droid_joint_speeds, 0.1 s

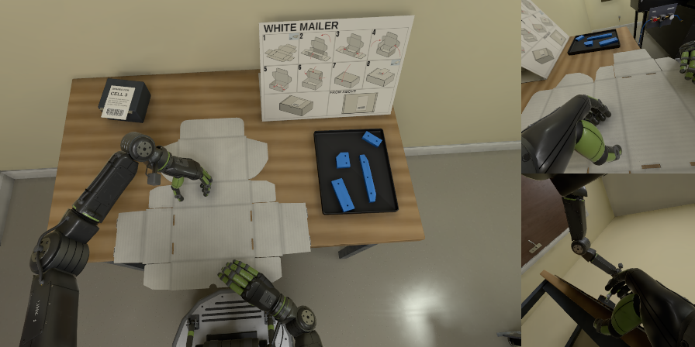R joints -37 12 -6 115 128 -50 -122, 263 -46 8, 56 74 -38, 23 30 92, 55, tips 15 12 125, 21 81 126, 4 82 125, -12 83 122, -28 84 109. L joints 64 18 -62 60 93 -84 -31, 500 47 30, -44 3 -90, -26 95 16, 55, tips 15 -12 124, 21 -82 125, 4 -82 125, -12 -80 121, -27 -84 109. Torso joints 426. Base. Camera 207 -127 938, 35 -3 -93, -7 -100 0

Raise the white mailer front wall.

[0.00, 0.00, 0.00, 0.00, 0.00, 0.00, 0.00, 0.43, 0.000, 0.000, 0.000, 0.000, 0.000, 0.000, 0.000, 0.000, 0.000, 0.000, 0.000, 0.000, 0.000, 0.000, 0.000, 0.00, 0.00, 0.00, 0.00, 0.00, 0.00, 0.00, 0.43, 0.000, 0.000, 0.000, 0.000, 0.000, 0.000, 0.000, 0.000, 0.000, 0.000, 0.000, 0.000, 0.000, 0.000, 0.000, 0.000, 0.000, 0.000, 0.00]
